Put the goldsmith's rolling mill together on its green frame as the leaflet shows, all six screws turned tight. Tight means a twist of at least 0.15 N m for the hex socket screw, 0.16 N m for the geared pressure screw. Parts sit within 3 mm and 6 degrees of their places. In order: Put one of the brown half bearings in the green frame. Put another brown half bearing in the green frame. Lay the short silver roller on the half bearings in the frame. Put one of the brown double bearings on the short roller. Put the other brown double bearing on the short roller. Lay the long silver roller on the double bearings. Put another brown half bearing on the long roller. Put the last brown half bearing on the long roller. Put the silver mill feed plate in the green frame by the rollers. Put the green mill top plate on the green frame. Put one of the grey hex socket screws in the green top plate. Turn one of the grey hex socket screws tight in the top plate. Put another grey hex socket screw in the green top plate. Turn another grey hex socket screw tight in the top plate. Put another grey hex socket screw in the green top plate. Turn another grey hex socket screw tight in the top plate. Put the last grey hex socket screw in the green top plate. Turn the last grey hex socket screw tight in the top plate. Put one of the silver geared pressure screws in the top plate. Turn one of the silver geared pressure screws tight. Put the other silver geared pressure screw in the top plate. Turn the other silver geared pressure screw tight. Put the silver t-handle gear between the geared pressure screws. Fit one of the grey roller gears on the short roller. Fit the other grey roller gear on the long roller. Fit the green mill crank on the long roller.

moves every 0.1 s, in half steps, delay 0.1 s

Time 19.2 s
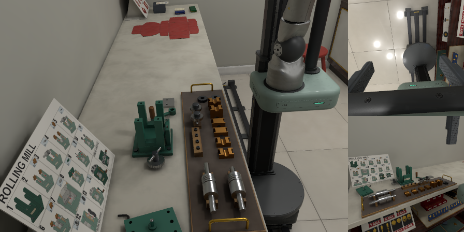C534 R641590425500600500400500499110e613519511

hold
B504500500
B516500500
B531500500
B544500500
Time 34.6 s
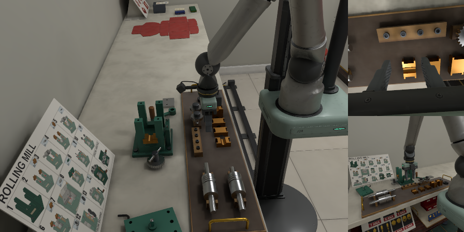C534 R522656458500600500499500600050e579526456

R561558505
R541540505
R521520502
R506506500
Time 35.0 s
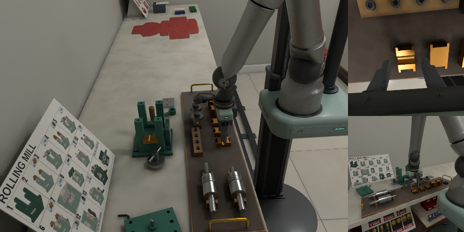C534 R534667459500600500499500600050e576528455

hold
hold
R500508500
R500518500
R499526499
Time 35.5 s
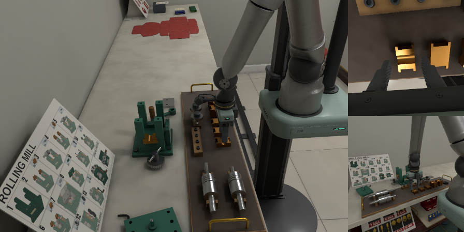C534 R534668459500600500499500600050e575528455

R500526500
R500520500
R500512500
R500506500
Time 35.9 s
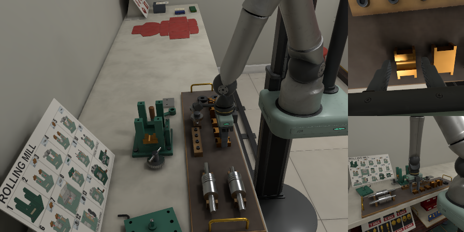C534 R534673459500600500499500600050e570531454

hold
hold
hold
R500500500500500500460
R500500500500500500460
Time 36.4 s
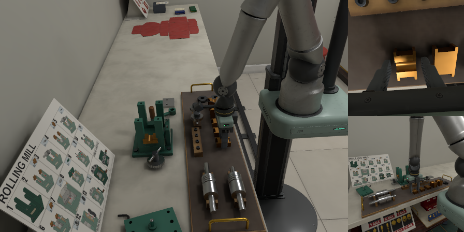C534 R534674459500600500499500600050e569531454

R500500500500500500464
R500500500
R497494500
R496484501
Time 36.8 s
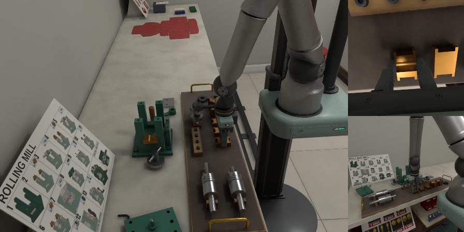C534 R534674459500600500499500600033e569531454

R483466505e528488498
R460446514
R443432519
R436428523
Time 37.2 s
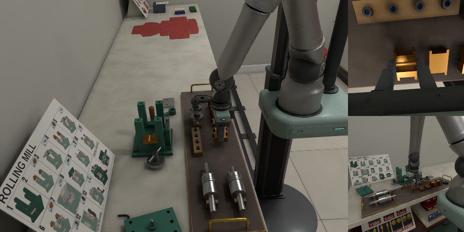C534 R530667461500600500499500600033e574529454

R432430525
R429432525
R426434527
R425438526
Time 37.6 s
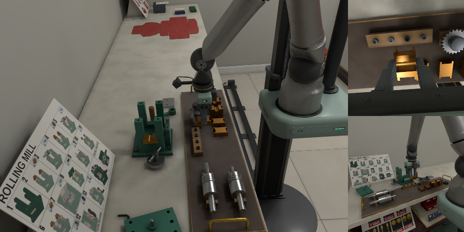C534 R515651466500600500499500600033e577527458

R422444529
R418448530
R415456530
R412466530
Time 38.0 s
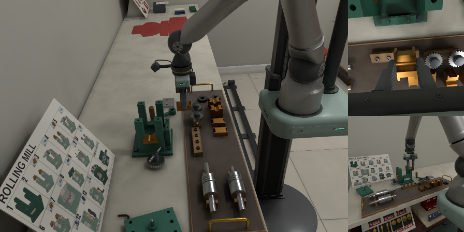C534 R498638472500600500499500600033e571529459

R408480531
R406496533
R419510529
R440514522
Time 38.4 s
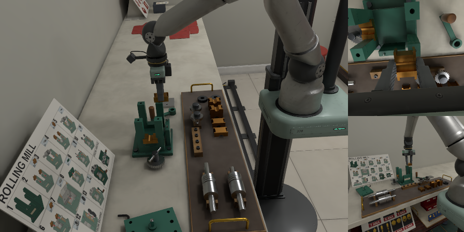C534 R478633479500600500499500600033e557537458

R466512514
R486506505
hold
hold
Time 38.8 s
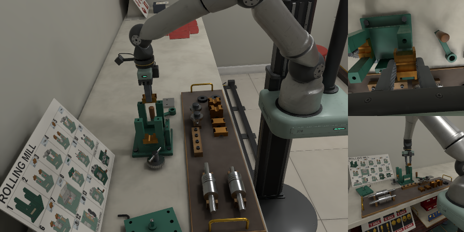C534 R469636482500600500499500600033e549542459

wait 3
R501498501
hold
hold
R500498500
hold
R500502500
R499508499
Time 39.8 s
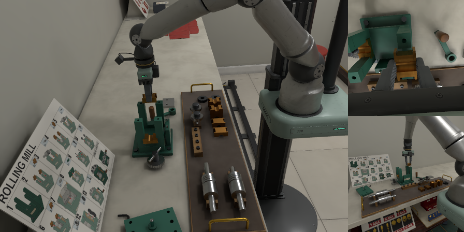C534 R469636483500600500499500600033e549542459

R499512499
R500512500
R501516501
R500524500
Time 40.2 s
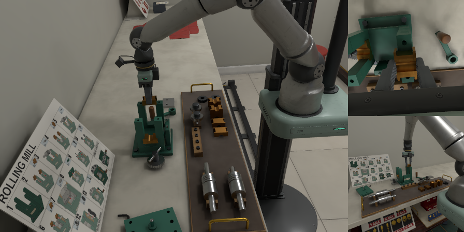C534 R469639483500600500499500600033e548543459

R500534500
R500540500
R500542500
R500542500
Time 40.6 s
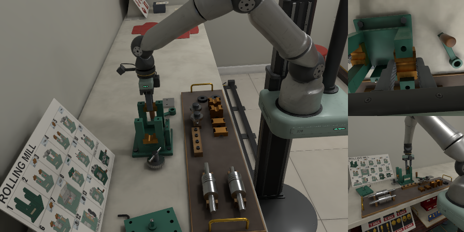C534 R469647483500600500499500600033e546545458

R500544500
R500544500
R500540500
R500532500
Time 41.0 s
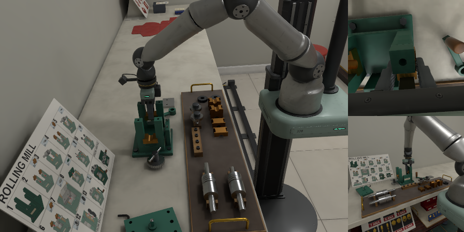C534 R469657483500600500499500600033e542549458

R500522500
R500514500
R500506500
hold
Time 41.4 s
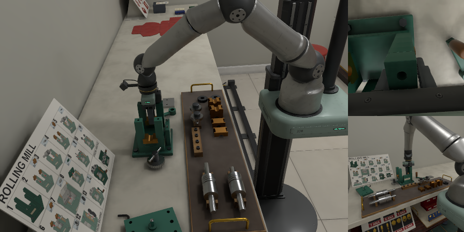C534 R469661483500600500499500600033e540552458

hold
R500502500500500500510
R500502500500500500507
hold
hold
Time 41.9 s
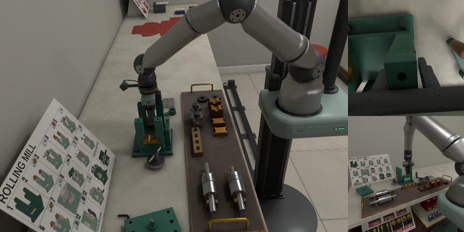C534 R469661483500600500499500600040e540552458

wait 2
R500486500
R500470500e513488493
R500452500
R501442499
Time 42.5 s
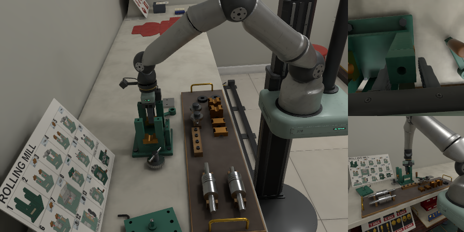C534 R469658483500600500499500600040e541550457

R500434500
R501434499
R509438489500494500500
R519444476500486500500
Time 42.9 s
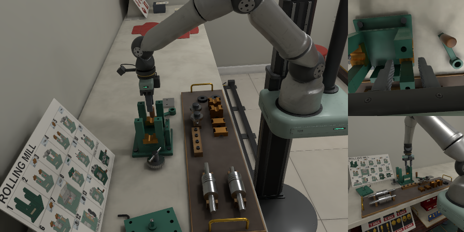C534 R469644483500600500499500600040e546545458

R535454458500476500500
R549466441500468500500
R557478433500464500500
R558490430500462500506
